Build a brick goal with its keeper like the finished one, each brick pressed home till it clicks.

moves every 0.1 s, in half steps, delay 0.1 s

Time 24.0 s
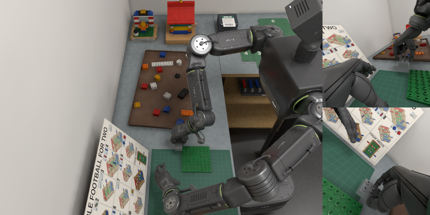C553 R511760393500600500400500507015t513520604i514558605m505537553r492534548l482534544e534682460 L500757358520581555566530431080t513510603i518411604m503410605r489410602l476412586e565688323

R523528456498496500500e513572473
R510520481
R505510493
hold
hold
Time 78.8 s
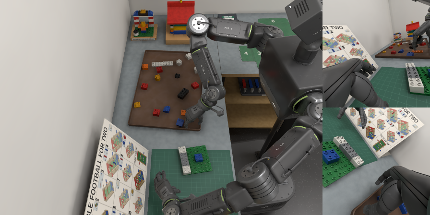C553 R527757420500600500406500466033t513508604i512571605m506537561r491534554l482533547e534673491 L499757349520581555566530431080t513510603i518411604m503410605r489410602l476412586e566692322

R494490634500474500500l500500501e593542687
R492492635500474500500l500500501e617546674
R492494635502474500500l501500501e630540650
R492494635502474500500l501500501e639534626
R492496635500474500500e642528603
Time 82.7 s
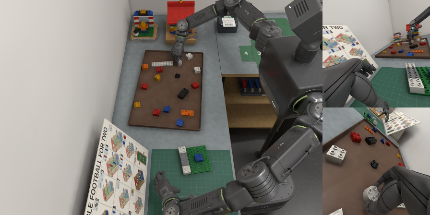C553 R516768537500600500458500409021t513515604i512561605m506537562r491534555l482533550e587688550 L499757350520581554566530431080t513510603i518411604m503410605r489410602l476412586e566692322

R504494499t500504500i500496500
R502470500t500504500i500496500
R502446491t500501500i500500501
R507444458500504500500t500505499i501495499m500500499r500500499
R515460415500506500500t501510498i502490498m500500497r500500497l501500498
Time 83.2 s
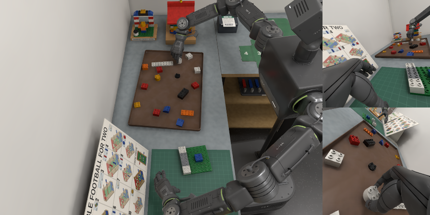C553 R516763537499600500458500409018t513518605i513560606m506537562r491534555l482533550e589688551 L499757350520581555566530431080t513510603i518411604m503410605r489410602l476412586e566692322

R519474379500508500500t501513497i502487496
R521480360500510500500m500500497
R524480352500512500500t501514497i501487496m500500497r500500498l500500498
R525480347498514500500i501487497r500500498
R526480345498512500500m500500497r500500498l500500498
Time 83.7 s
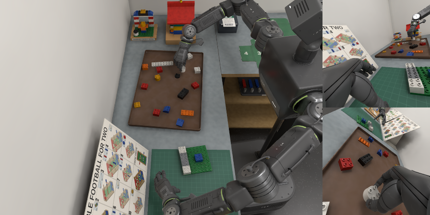C553 R520757509500600501451501413016t513519604i513558605m506537558r492534552l482533547e595687552 L499757350520581555566530431080t513510603i518411604m503410605r489410602l476412586e566692323

R526480345498512500500
R525480347498512500500m500500497r500500498l501501498
R525484347498512500500e419492476 Le497502503
R525486347496512501500
R525488347498512500500m500501498r500501498l500500498
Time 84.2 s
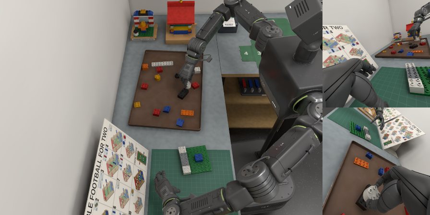C553 R525753476500600501443501418016t513519604i513558605m506537554r492534549l482534544e585687549 L499757349520581554566530431080t513510603i518411604m503410605r489410602l476412586e566692323

R525492347498514500500
R523494348498514500500
R523498348496514501500
R523500348498514500500e375524382
R525504347498514500500e385532361
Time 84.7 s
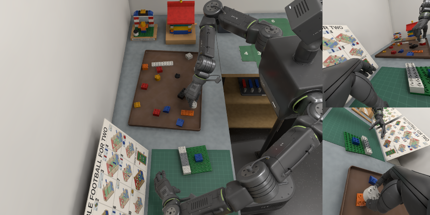C553 R530752442500600501436501423016t513519604i513558605m506538552r492534548l482534543e558688534 L499757349520581554566530431080t513510603i518411604m503410605r489410602l476412586e566692323

R525506347498514500500r500501499l500501500e399534352
R525510349498514500500e416532338
R525512349498512500500e434524332
R523512350498512502500e452524332
R523512350498512502500e470522332
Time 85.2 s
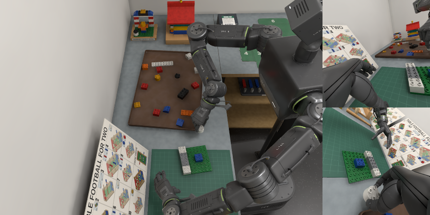C553 R536755404500600501428500431016t513519604i513558605m506538552r492535547l482535543e535695493 L499757349520581555566530431080t513510603i518411604m503410605r489410602l476412586e566691322

R524514352498514500500e487516335
R523516356498514500500e505518340
R520524373500512500500e516522364
R515534399500508500500e524534393
R509542439498506500500e524548438
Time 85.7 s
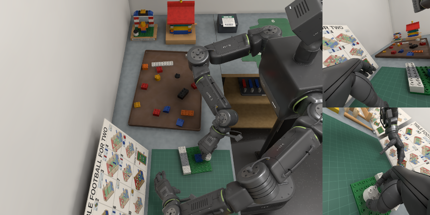C553 R540759376500600501422500437016t513519604i513558605m506538552r492535547l482535543e534698464 L499757349520581555566530431080t513510603i518411604m503410605r489410602l476412586e566691322

R502542473e521558475
R499532494
hold
hold
hold
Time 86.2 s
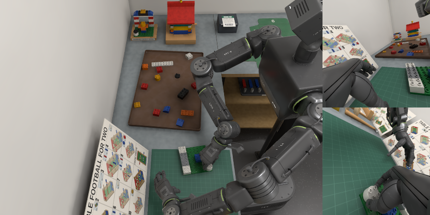C553 R541765370500600500421500438016t513519604i513558605m506538552r492535547l482535543e538707456 L499757349520581555566530431080t513510603i518411604m503410605r489410602l476412586e566691322

hold
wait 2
R501498506
R502498508
hold
R501500504
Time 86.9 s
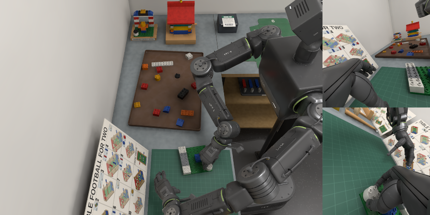C553 R541765370500600500421500438016t513519604i513558605m506538552r492535547l482535543e538707457 L499757349520581555566530431080t513510603i518411604m503410605r489410602l476412586e566691322

hold
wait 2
R501498504
R501500504498500502500
R501502504
R501506504
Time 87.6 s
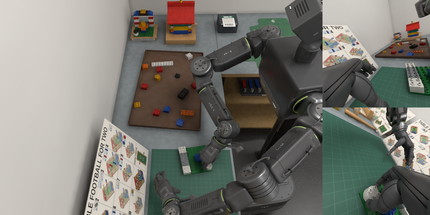C553 R541766371499600500421499438016t513519604i513558605m506538552r492535547l482535543e538707457 L499757349520581555566530431080t513510603i518411604m503410605r489410602l476412586e566691322

hold
R500504502
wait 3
Rt502521494i503479493m500500501r500501500
R500504502t503530489i505472488
R500510502i505471488
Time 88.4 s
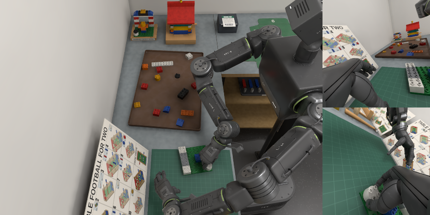C553 R541766371499600499421499438016t513519604i513557605m506538553r492536547l482535543e538708457 L500757349520581555566530431080t513510603i518411604m503410605r489410602l476412586e566692323

R500516502t503531488i506471487
R501520504m500500499
R500522502
hold
hold
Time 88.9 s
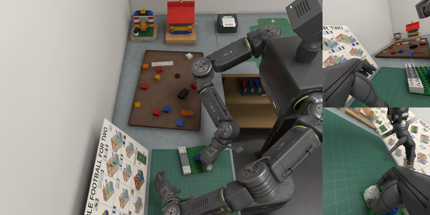C553 R541768371498600499421498438015t513520604i512557605m506538552r492536547l482535543e539709457 L500757349520581555566530431080t513510603i518411604m503410605r489410602l476412586e566692323

hold
R501508504t502524492i504478492
R501500504t500508498i501492498
R501498504t500499500i500501500
R500498502t500499500i500501500
R501492504t500499500i500502500
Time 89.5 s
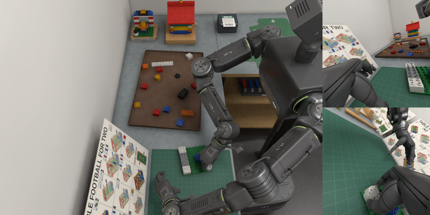C553 R541767371499600499421499438017t513518604i512558605m506538552r492536547l482535543e538709458 L499757349520581555566530431080t513510603i518411604m503410605r489410602l476412586e566692323

R499482506t500499500i500502500
R490464519500496500500t500495500i500505500m500500502r500499501l500499501
R475452538500490500500t500490500i500510500m500499505e479462547
R454456571500482500500r500498505l500498504e474454587
R433466600500476500500t500495500m500500505r500499504e476452620
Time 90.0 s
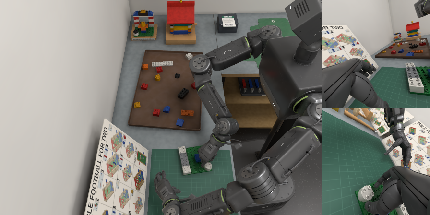C553 R539763373499600499423499437025t513513604i512564605m506537554r492535548l482534543e536706461 L499757349520581555566530431080t513510603i518411604m503410605r489410602l476412586e566691322

R423476617502472500500m500500505l501498503e486456638
R418480622502470500500r500500502l501500504e499456639
R418484622500470498500m500500503e510452633
R418488622500470498500r500500502
R418492624500472500500l500500501
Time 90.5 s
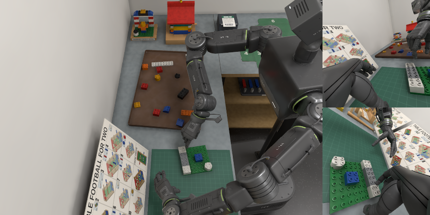C553 R522757397499600500438499422033t513508604i512570605m506537561r492534553l482533549e534695490 L499757349520581555566530431080t513510603i518411604m503410605r489410602l476412586e566691322

R418496624500472500500r500500502
R416500622500472500500
R416504622502470500500
R416508622502470502500
R419510619500470502500
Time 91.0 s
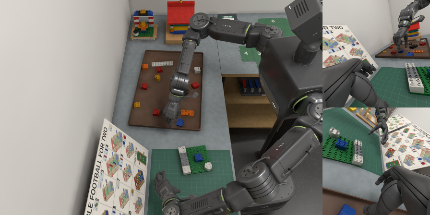C553 R503757425500600500456500410033t513508604i512570605m506537562r492534555l482533550e540688511 L499757349520581555566530431080t513510603i518411604m503410605r489410602l476412586e566692322

R429510607500474500500
R441510590500478500500
R455508569
R469506547
R483502528
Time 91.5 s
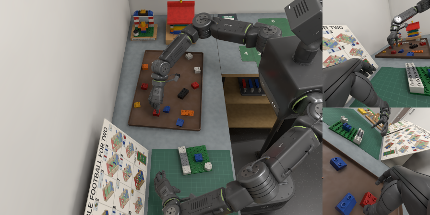C553 R486759448500600500473500404033t513508604i512570605m506537562r492534555l482533550e545695517 L499757349520581555566530431080t513510603i518411604m503410605r489410602l476412586e566692322

hold
hold
hold
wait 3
R503498497
hold
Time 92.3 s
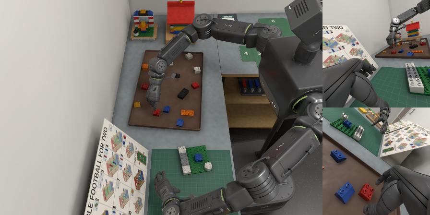C553 R485759450500600500474500404033t513508604i512570605m506537562r492534555l482533550e545695518 L499757349520581555566530431080t513510603i518411604m503410605r489410602l476412586e566692322

R503498497
hold
hold
hold
R499518488t500506500i501494500e490506482
R495536478e483514469
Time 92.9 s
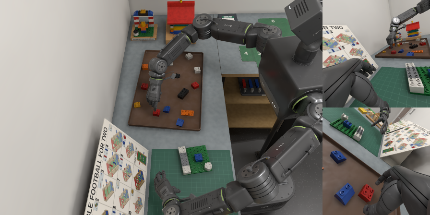C553 R485759450500600500474500404033t513508604i512570605m506537562r492534555l482533550e545695517 L499757349520581555566530431080t513510603i518411604m503410605r489410602l476412586e566692322

R495548477
R497544484t500504500i500496500
R501528494t500504500i500496500
hold
Rt500503500i500496500
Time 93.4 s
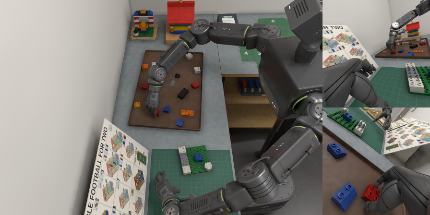C553 R484768446500600500474500404021t513516604i513561605m506537562r492534555l482533550e543699513 L499757349520581555566530431080t513510603i518411604m503410605r489410602l476412586e566691322

R502494500t500504500
R502470500i500497500
R505444495500502500500t500499500i500501500
R516444468500510500500t500510498i501489498m500500499r500500499l500500499
R530462438500520500500t502522494i503478493m500500497r500500497l500500498
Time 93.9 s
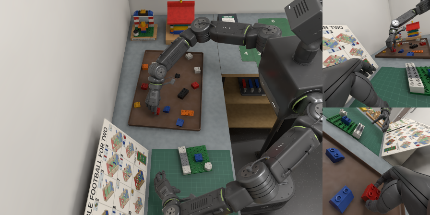C553 R484761445500600500472500404018t513518604i513559605m506537562r492534555l482533550e543695514 L499757349520581555566530431080t513510603i518411604m503410605r489410602l476412586e566691322

R539478414500532500500t503530490i504472489e480456472
R541482405500540500500m500500497l501500498e475444458
R543482403498542500500t503530488i504472488m500500497r499500498l501501498
R545482403498544500500r499500498
R545484403498544500500t503530489m500500497r500500498l500500498
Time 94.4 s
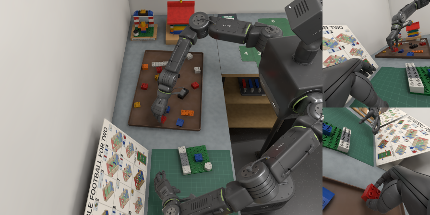C553 R492758427499600501449500414015t513520604i513558605m506537558r492534551l483533547e539686508 L499757349520581555566530431080t513510603i518411604m503410605r489410602l476412586e566691322

R543486403498546500500
R543488403498546500500m500500498r500500498l500500498
R543492403498546500500m500500498r500500498e479520412
R543496403498546500500e482516404
R542498401498544500500
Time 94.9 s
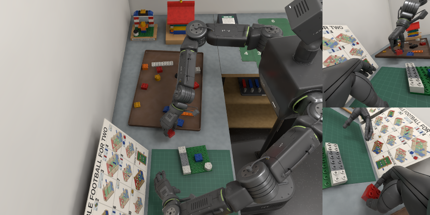C553 R502755403500600501421500439015t513520604i513558605m506537554r492534549l482533544e533686488 L499757349520581555566530431080t513510603i518411604m503410605r489410602l476412586e566691322

R543502403498544500500m500501499r500501499l500501499
R543500403500544500500
R543504405500544500500
R543506405500544502500
R542510407498542502500r499501499l500501499e531540379
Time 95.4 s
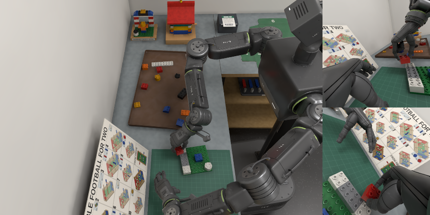C553 R511756381500600501405500469015t513520604i513558605m506538553r492535548l482534544e534692462 L499757349520581555566530431080t513510603i518411604m503410605r489410602l476412586e566692322

R539512414498536502500e538544392
R531518436498524500500e535542417
R522522459e526536451
R510516481e515526474
hold
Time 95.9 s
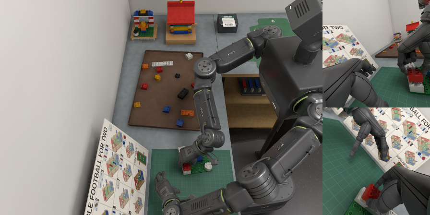C553 R517760367500600500401500486015t513520604i513558605m506538553r491536547l481535543e540700445 L499757349520581555566530431080t513510603i518411604m503410605r489410602l476412586e566691322

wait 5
R501498504
hold
R501498504
hold
hold
R501500504
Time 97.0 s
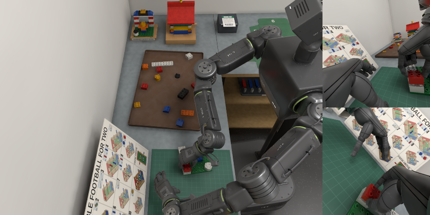C553 R517760367500600500401500486015t513520604i513558605m506538553r491536547l481535543e540700446 L499757349520581555566530431080t513510603i518411604m503410605r489410602l476412586e566691322

R501502504502500500500
R502506502
R502508502
hold
hold
R500510502
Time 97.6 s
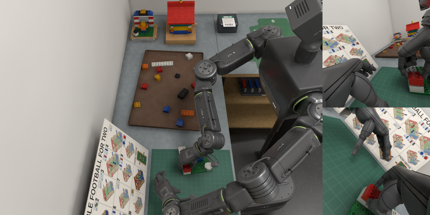C553 R517761367500600501401500486015t513520604i513558605m506538553r491536547l481535543e540701445 L500757349520581555566530431080t513510603i518411604m503410605r489410602l476412586e566691322

R502516502e506522499
R502520502e508530500
R501522504e509532502
R501518504500500500500
hold
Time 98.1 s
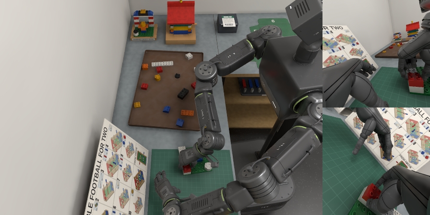C553 R517763367500600501401500486015t512520604i512558605m506538553r491536547l481535543e541704445 L500757349520581555566530431080t513510603i518411604m503410605r489410602l476412586e566692323

hold
hold
R501508504t501516496i502485496
R501500504t500501500i500500501
R501498504t500499500i500501500
R501496504t500499500i500501500
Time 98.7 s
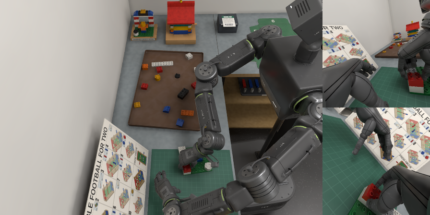C553 R517763367500600501401500485017t512519604i512559605m506538553r491536547l481535543e541705446 L499757349520581555566530431080t513510603i518411604m503410605r489410602l476412586e566692323

R503490503t500499500i500501500
R503480505t500498500i500502500e494480501
R507464525500494500500t500491500i500509500m500499503r500500502l500499503e480458521
R511454553500490500500t500490500i500512500m500499506r500499503l500499502e467442556
R516458586500484500500i500509500m500498506r500498506l501498505e460436590
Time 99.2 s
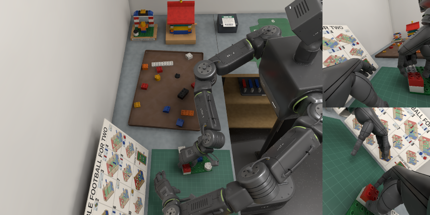C553 R517759369500600501401500484026t512513604i512565605m506537555r491535548l481535544e538699450 L499757349520581555566530431080t513510603i518411604m503410605r489410602l476412586e566691322

R522470614500478500500t500497500i500503500m500499506l500499503e462422608
R524482630500476500500l500500503e469408615
R527488635500476498500r500500502l500500501e483408620
R527490635502476498500l501500501e495434628
R527490635502476498500r500500502l501500501e506458634
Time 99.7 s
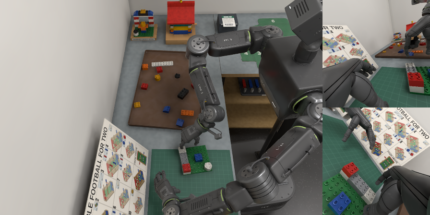C553 R522753394499600500405499468033t512508604i512571605m506536562r491534553l481534548e532681475 L499757349520581555566530431080t513510603i518411604m503410605r489410602l476412586e566691322

R527492635502476498500e518480641
R525492636502476498500l500500501e532492649
R527496635502476498500m499500501e545494656
R527500635502478500500e560496649
R527504635500486500500e576500643
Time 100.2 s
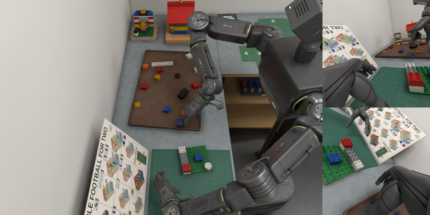C553 R526752421499600500412499453033t512508604i512571605m505536562r491534555l482533549e537679502 L499757349520581555566530431080t513510603i518411604m503410605r489410602l476412586e566692322

R526506633
R526508631e607522637
R528512631e629538634
R526516633e649544622
R526518631e663540604
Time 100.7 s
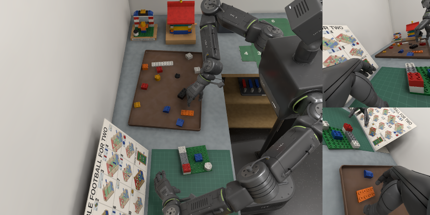C553 R532754453499600499415499447033t512508604i512571605m505536563r491534555l482533550e565684539 L499757349520581555566530431080t513510603i518411604m503410605r489410602l476412586e566692322

R526518631e669530583
R526518630502500500500
R525518626
R522516614
R517512590
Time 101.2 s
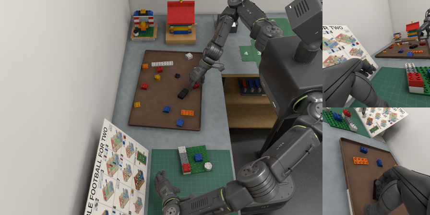C553 R537757479499600500415499447033t512508604i512571605m505536563r491534555l482533550e595689552 L500757350520581555566530431080t513510603i518411604m503410605r489410602l476412586e566692323

R512508565
R506504538
hold
hold
hold
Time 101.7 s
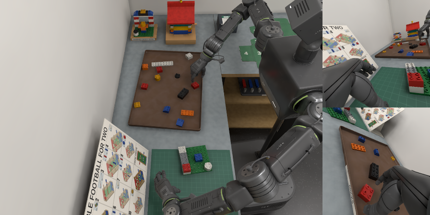C553 R539759493499600500415499447033t512508604i512571605m505536563r491534555l482533550e610689553 L499757350520581555566530431080t513510603i518411604m503410605r489410602l476412586e566692323

hold
hold
hold
R503500497
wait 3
R492516491t500503500i500497500l501499501
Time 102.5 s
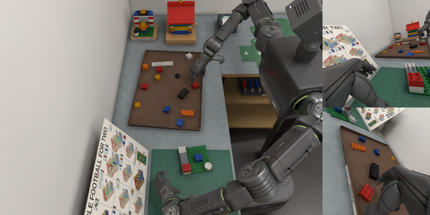C553 R539760493500600500415500447033t512508604i512571605m505536563r491534555l482533550e610689553 L499757350520581555566530431080t513510603i518411604m503410605r489410602l476412586e566692323

R483534485500502500500t500505500i500495500
R483546485
R490544490t500504500i500495500
R497528497t500504500i500495500
Rt500504500i500495500
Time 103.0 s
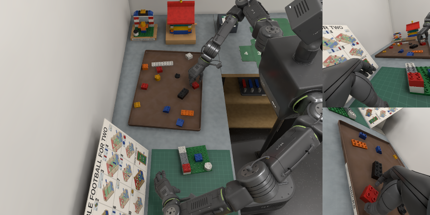C553 R536767491500600500415500448026t512513604i512566605m505536563r491533555l482532550e601689553 L499757350520581555566530431080t513510603i518411604m503410605r489410602l476412586e566692323

Rt500504500i500495500
R502494500t500504500i500495500
R502470500t500504500i500494500
R499446494t500504500i500494500
R492446461500504500500t501505499i501494499
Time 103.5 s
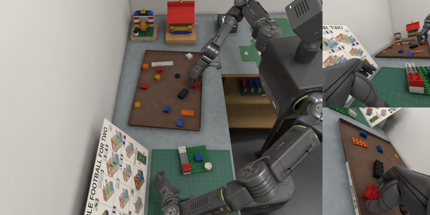C553 R536765491500600500415500448017t513518605i512560606m505536562r491533555l482532550e602689553 L499757350520581555566530431080t513510603i518411604m503410605r489410602l476412586e566692323

R484462424500506500500t501517496i502483495m500500498r500501498l500500498
R478476394500510500500t502527490i504473489m501500497r500500497
R473480381500514500500t503530488i505471487l501500498
R473480375498516500500t503531488i502470486m500500497r500500498l501500498
R475480374498516502500t507529489m500500497r500500498
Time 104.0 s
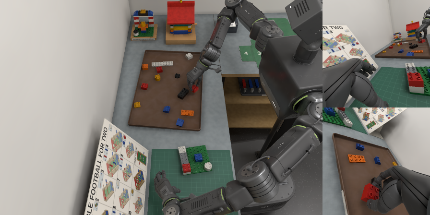C553 R532758475500600501412501453013t510521604i520557606m505536560r491534553l482533548e584688549 L499757350520581554566530431080t513510603i518411604m503410605r489410602l476412586e566692323

R477482374498516502500t509529489r500500498l500500498
R475484372500516502500m500500497r500500498l500500498
R475488372500516500500e371500376
R475492372498516500500t506531488m500500497r500500498l500501498e388498366
R475496374498514500500e408502364
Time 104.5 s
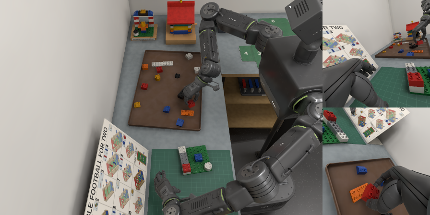C553 R525755444500600501406500466014t513520604i515557605m505536555r492533550l482533546e547688522 L499757349520581554566530431080t513510603i518411604m503410605r489410602l476412586e566691323

R475498374498514500500e421486357
R475502374500514500500i503471487m500501499r500501499l500501499e432468345
R473504375500516502500e447452339
R474506377500516502500e465454338
R474508379498516502500e483462344
